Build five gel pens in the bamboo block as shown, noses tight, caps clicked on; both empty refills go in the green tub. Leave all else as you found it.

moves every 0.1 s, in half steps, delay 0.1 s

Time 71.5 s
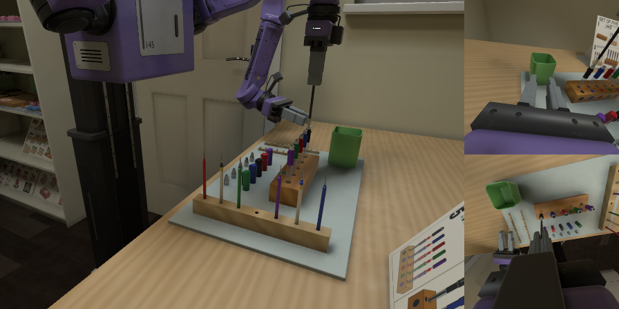C522 R549524427500600500456500410005e478454386 L558555463574521436435500424023e532462506

R500506500
hold
hold
R500502500
R500518500
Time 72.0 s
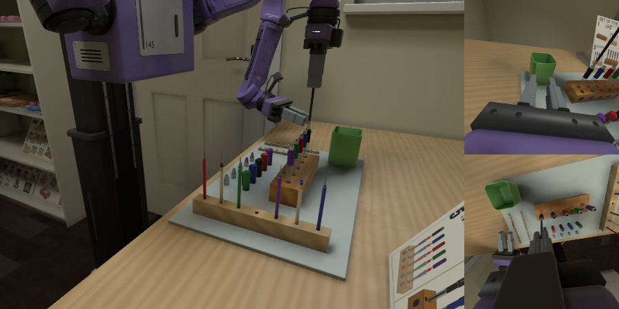C522 R549525427500600500456500410005e478455386 L558555463574521436435500424023e532462506

R500540500
R500562500e511528495
R500572500e513538492
R500578500
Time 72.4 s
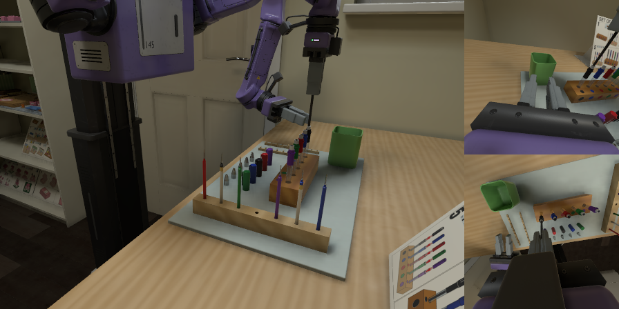C522 R549531427500600500456500410005e479457386 L557555463574521436435500424023e532461506

R498576499
R499568502
R500554500501500498511
R500534500
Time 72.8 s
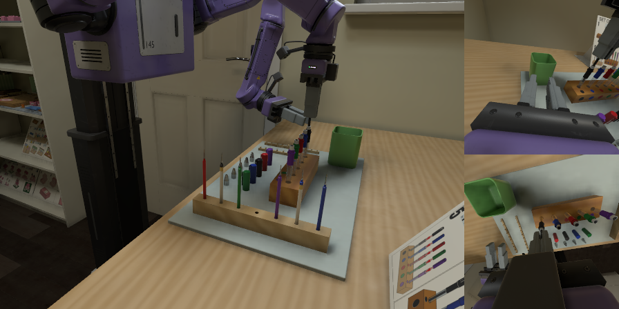C522 R549544427500600500456500410005e481463386 L558555463574521436435500424023e532462506

hold
hold
hold
hold
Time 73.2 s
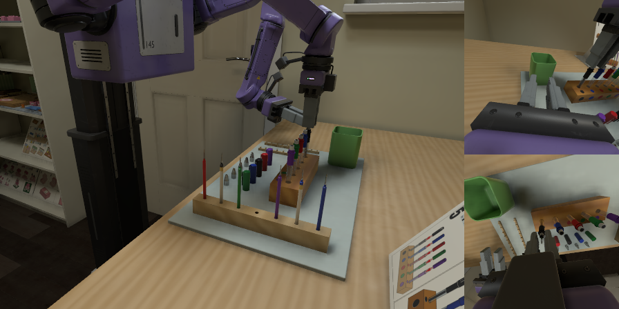C522 R549549427500600500456500410016e482465386 L558555463574521436435500424023e532462506

hold
hold
R500478500
R500458497e492482494
R496436478e482472480
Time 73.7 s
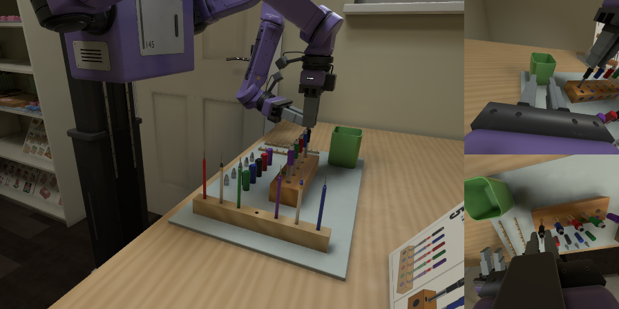C522 R549548427500600500456500410016e482465385 L558555463574521436435500424023e532462506

R492434453e473470466
R486452416e464476447
R482480391499500502503e458490435
R479500374e455502429
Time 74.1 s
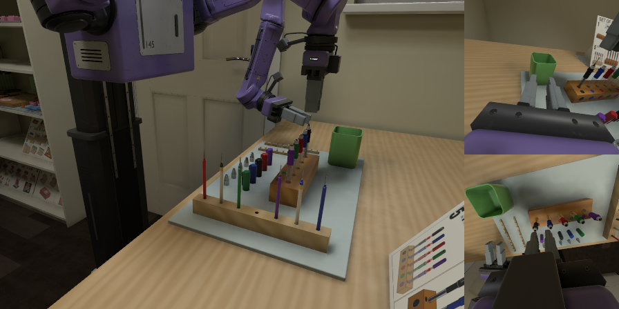C522 R548537421501600500456501410016e477460380 L558555463574521436435500424023e532462506

R480506370e454510430
R478506369
R478506369
R477506371
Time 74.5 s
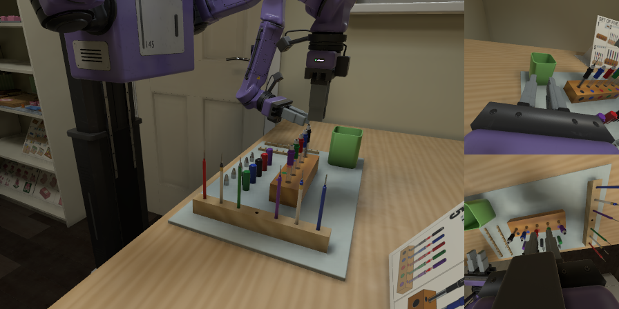C522 R545538398500600500456500410019e469461368 L558555463574521436435500424023e533462506

R478504372e454516450
R478506372e456522454
R481506371e462524461
R481510376e466522468
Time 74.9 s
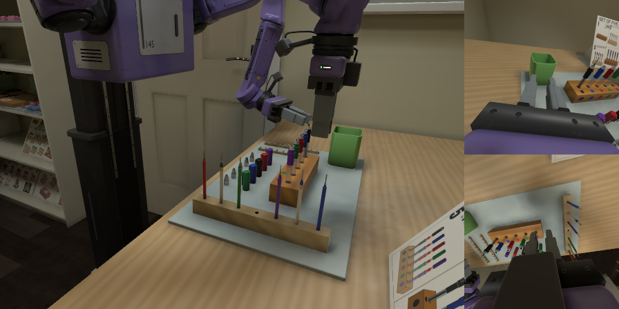C522 R541538375500600500456500410019e461463358 L558555463574521436435500424023e533461506

R481514388e474522474
R486524424 L500500500
R493532461
R498528489
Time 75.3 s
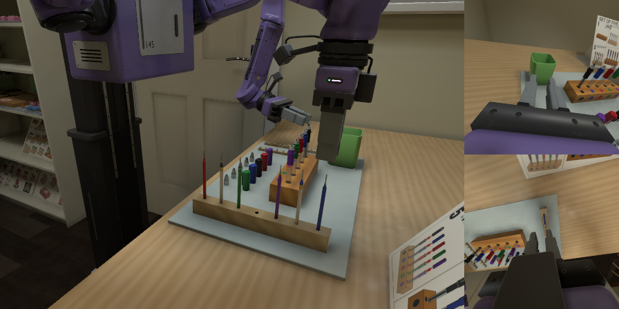C522 R538541355500600500456500410019e456467353 L557555463574521436435500424023e533461506

hold
hold
R499500502
hold
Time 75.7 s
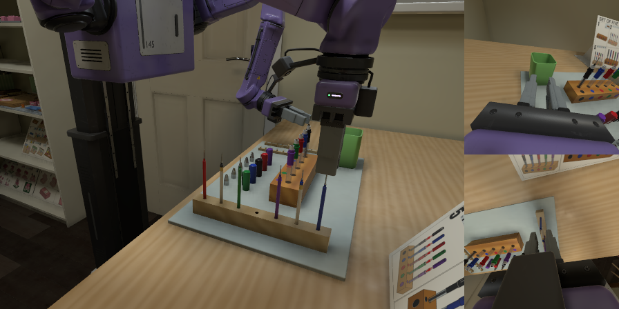C522 R538544353500600500456500410019e456469353 L558555463574521436435500424023e533462506

R500502500
R502512501
R503524502
R503538502
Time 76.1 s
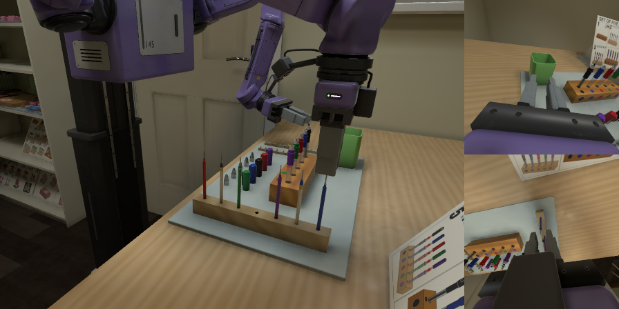C522 R538545353500600500456500410019e456469353 L558555463574521436435500424023e533462506

R503544500
R501542498
R500534500
R500520500
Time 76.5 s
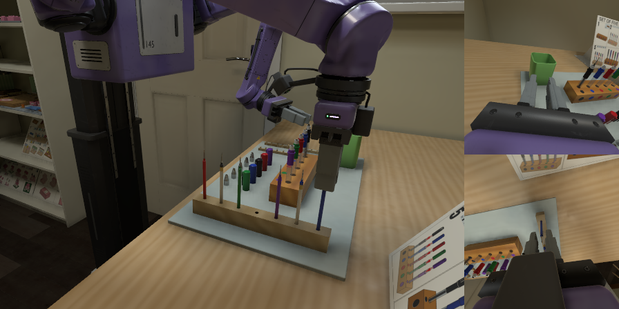C522 R538552354500600500456500410019e458472354 L558555463574521436435500424023e533462506

hold
hold
R499498502500500500481
hold
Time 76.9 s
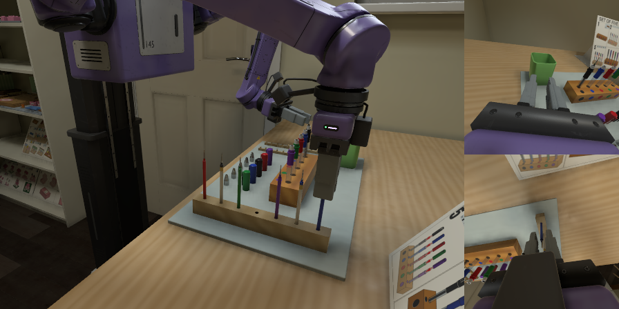C522 R538555354500600500456500410019e459473354 L558555463574521436435500424023e533462506

hold
R500500500
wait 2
R500480500
R500456500e491488496
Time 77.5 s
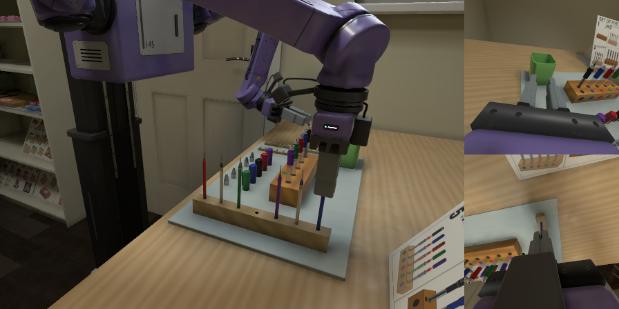C522 R538555354500600500456500410005e458473354 L558555463574521436435500424023e533462506

R501422506
R501402516
R504396542
R507402569
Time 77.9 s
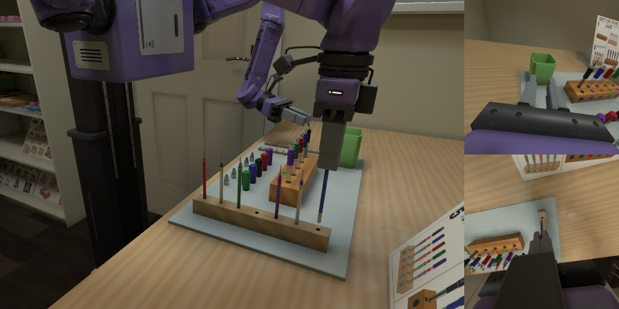C522 R538541355500600500456500410005e456468354 L558555463574521436435500424023e533462506

R509412590e510454524
R510420600e515458528
R511432609e520464531
R512448614
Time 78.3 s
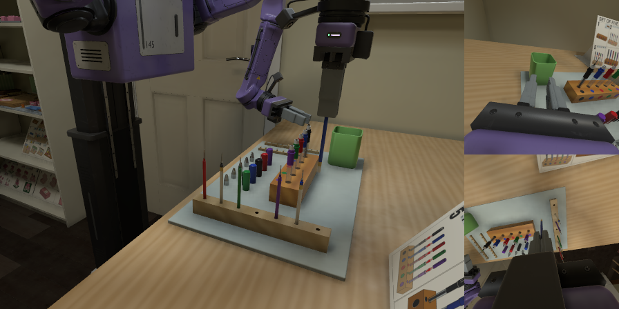C522 R540526371500600499456500410005e457459357 L558555463574521436435500424023e532462506

R513468623
R514484625
R514494628e540482551
R513498627e540490551
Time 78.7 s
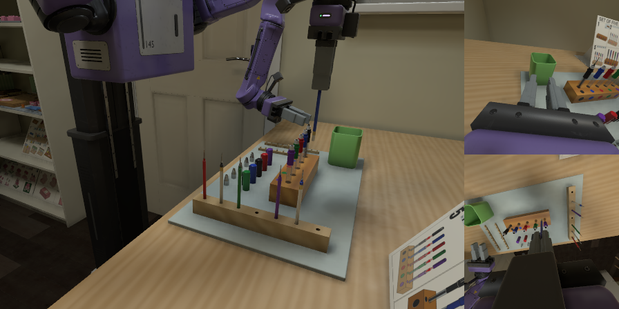C522 R542520392500600499456499410005e463453365 L558555463574521436435500424023e533462506

R511500623
R510502613
R508508585
R506516553
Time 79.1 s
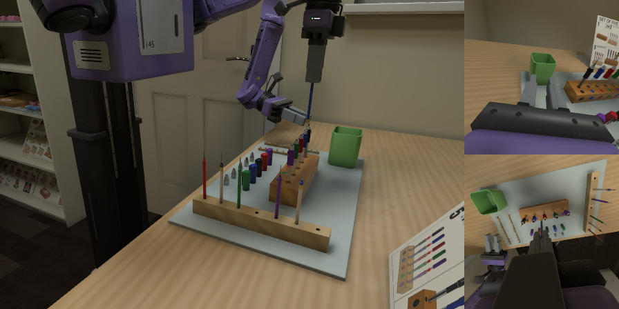C522 R544520413500600499456499410005e470451375 L558555463574521436435500424023e533462506

R503514524
hold
hold
hold
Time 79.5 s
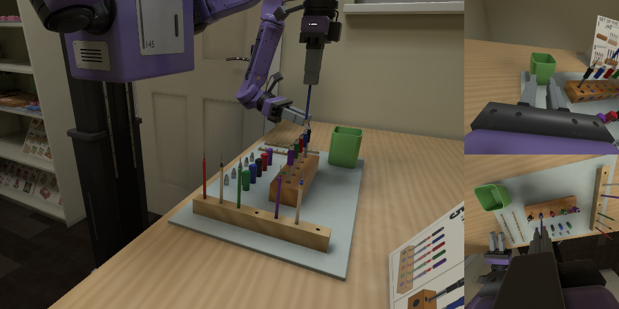C522 R545522418500600500456500410005e472451379 L558555463574521436435500424023e533462506

hold
R500502500
R502504501
R503508500
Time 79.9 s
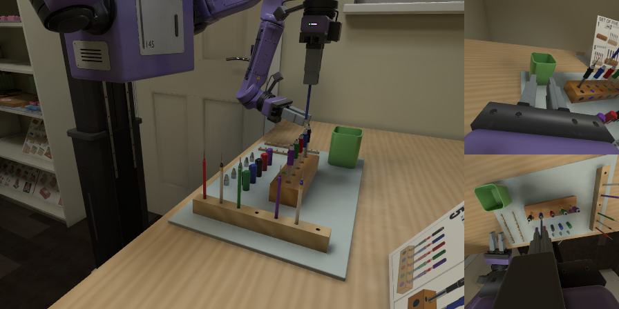C522 R545522418500600500456500410005e472451379 L558555463574521436435500424023e533462506

R502510501
R500512500
R500512500
R500510500
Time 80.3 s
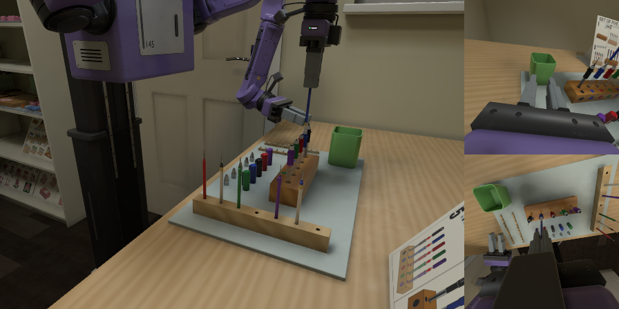C522 R545524418500600500456500410005e473452379 L558555463574521436435500424023e533462506

R500506500
hold
hold
R500502500e502510494
R500520500
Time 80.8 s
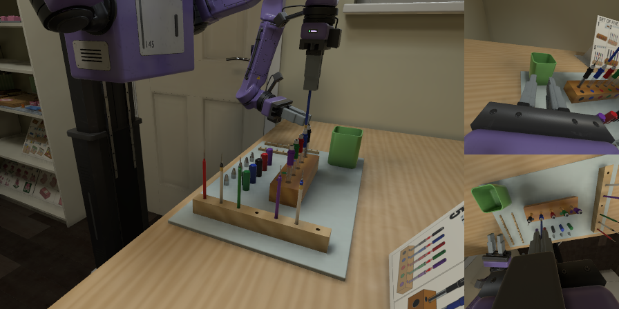C522 R545525418500600500456500410005e473452379 L558555463574521436435500424023e533462506

R500540500
R500560500
R500572500
R498578499
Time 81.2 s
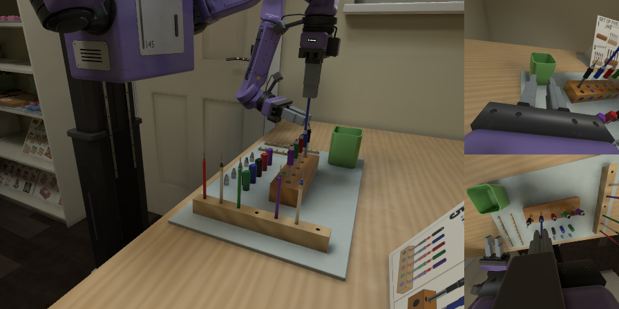C522 R545531418500600500456500410005e474455378 L558555463574521436435500424023e533462506

R498578499e513538495
R498568499
R499554502500500500511
R500532500
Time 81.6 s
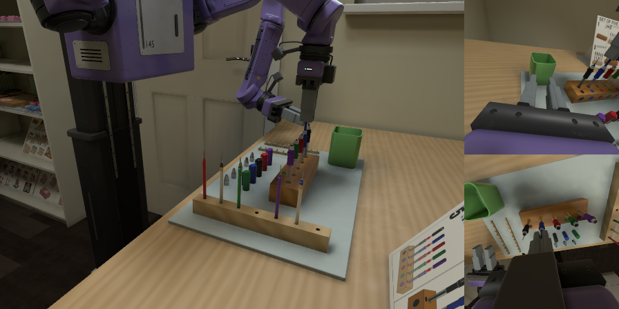C522 R545544418500600500456500410005e477461378 L558555463574521436435500424023e533462506

hold
hold
R499500502
hold
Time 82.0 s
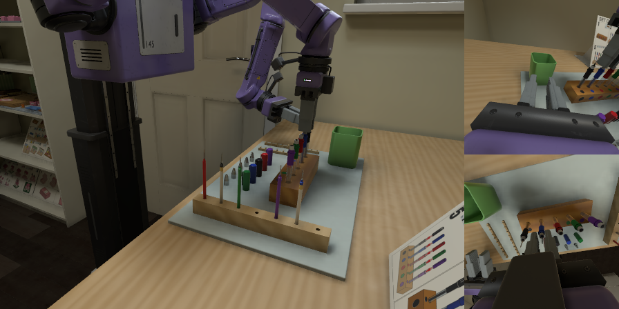C522 R545549418499600500456499410016e478463378 L558555463574521436435500424023e533462506

hold
R500480500
R497460498
R485438490e475470480
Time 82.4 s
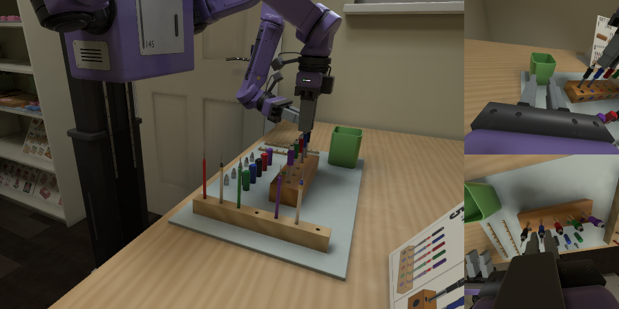C522 R545548418499600500456499410016e478463378 L558555463574521436435500424023e533462506

R467432477e461464465
R441450455
R416476438502500501503
R402500428
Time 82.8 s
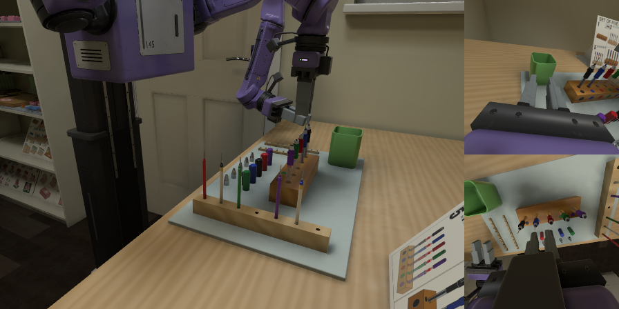C522 R540537415500600500456500410016e472457373 L558555463574521436435500424023e533462506

R399506425e409488421
R399506425e406496425
R399506425e399504428
R399506425e394510435
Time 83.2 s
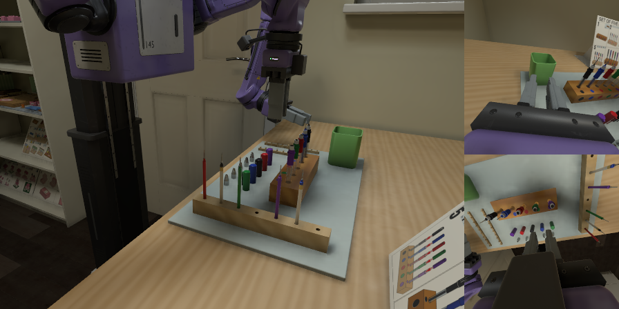C522 R523538402500600501456501410019e456454360 L558555463574521436435500424023e533462506

R397506424499500502500
R397506424
R397506427
R402512430e374546459
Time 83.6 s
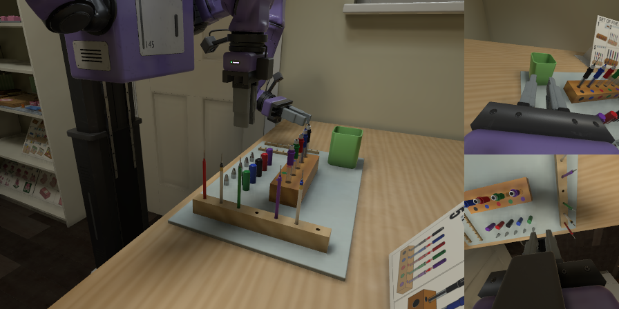C522 R505538389501600500456501410019e436456349 L558555463574521436435500424023e533462506

R414518438e387558469
R441528458
R471534479
R492528494
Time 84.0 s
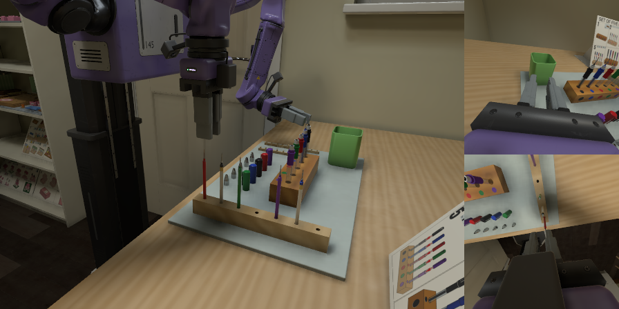C522 R490541378501600501456501410019e416465343 L557555463574521436435500424023e532462506

hold
R500504500
hold
hold
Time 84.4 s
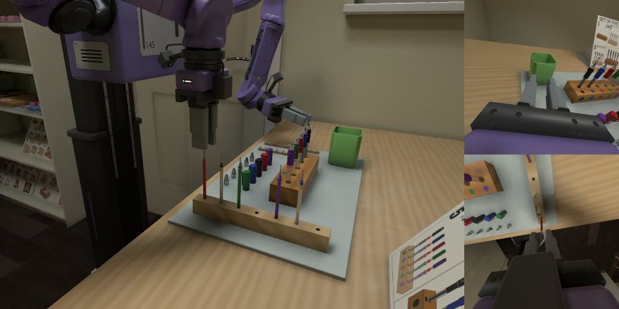C522 R489545377500600500456500410019e416466342 L558555463574521436435500424023e532462506

hold
R500520500
R500540500
R500554500
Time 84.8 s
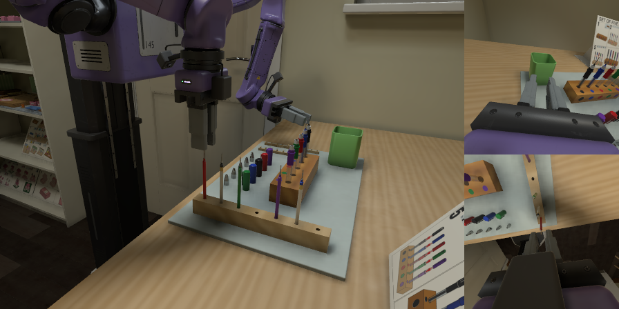C522 R489545377500600500456500410019e417466342 L558555463574521436435500424023e532462506

R500550500
R500534500
hold
hold
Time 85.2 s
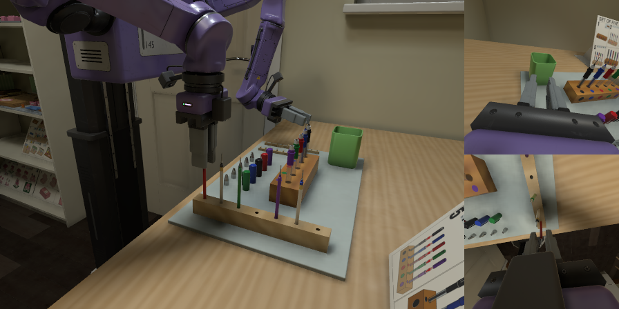C522 R489554377499600500456500410019e420468342 L558555463574521436435500424023e532462506

R500500500501498498481
R500500500
R500500500500500500500
hold
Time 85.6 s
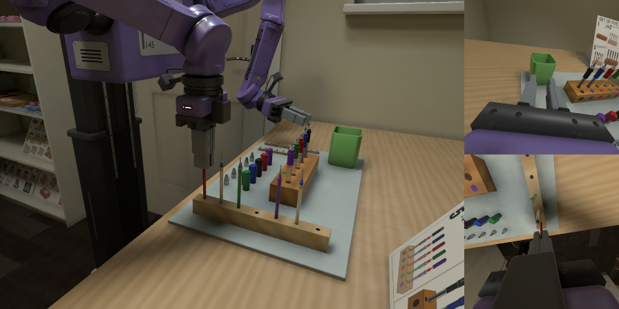C522 R489554377500600501457500410005e419468342 L558555463574521436435500424023e532462506

hold
hold
R500478500
R502452501
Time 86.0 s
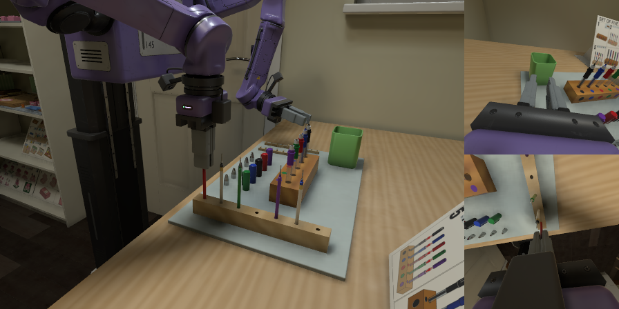C522 R489554377500600500456500410005e420468342 L558555463574521436435500424023e532462506

R508416506e480478503
R521396512e499466509
R546394528e534446517
R572402544
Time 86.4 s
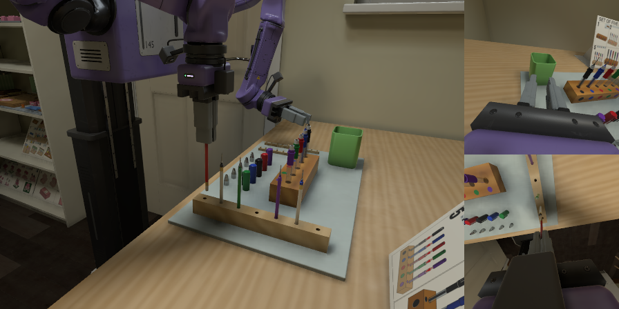C522 R491540378500600500456500410005e417465343 L557555463574521436435500424023e532462506

R590414557
R598422562
R603436566e602448553
R608452569e607464559
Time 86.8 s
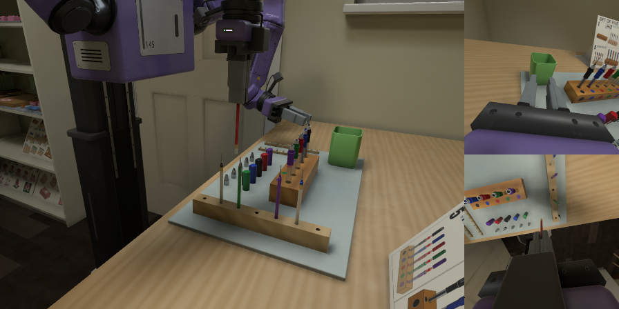C522 R506525387499600500456499410005e432451349 L558555463574521436435500424023e533462506

R614474571e611480564
R617488574e612492570
R617498574e607504574
R608502569e597512571
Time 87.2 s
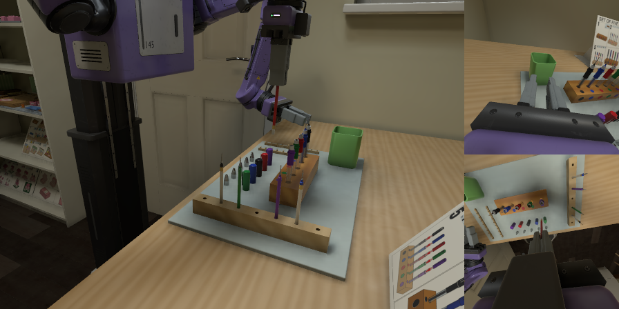C522 R526520400499600500456499410005e451446361 L558555463574521436435500424023e532462506

R582510551
R553516533
R525516513
hold
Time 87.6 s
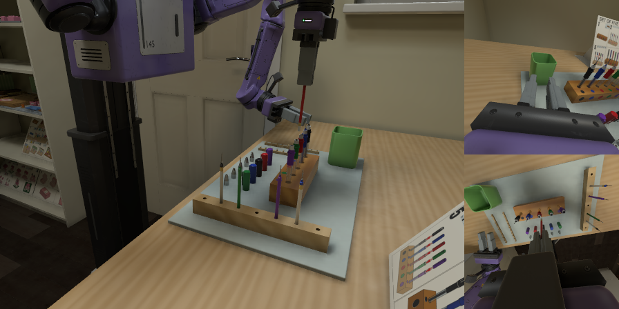C522 R540521409499600500456500410005e466448372 L558555463574521436435500424023e533462506

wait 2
R500500500
hold
R502502501498500499500
R500506503
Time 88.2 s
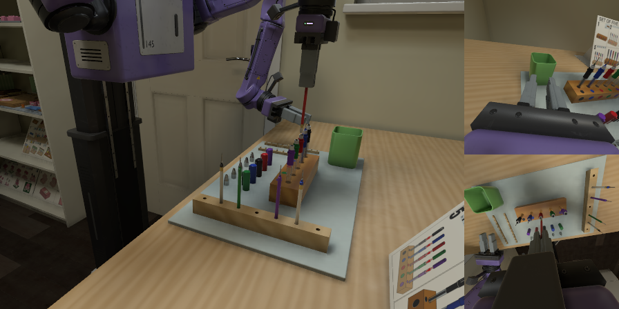C522 R540522409500600500456500410005e467449373 L558555463574521436435500424023e533462506

R500510503
R500512503
R500514500
R500510500
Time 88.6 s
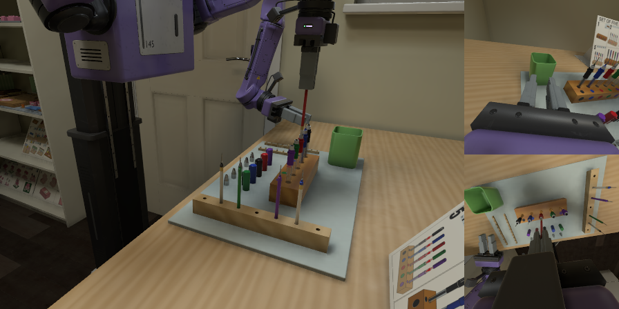C522 R541524409500600499456500410005e467449373 L558555463574521436435500424023e533462506

hold
hold
R500504500
R500520500
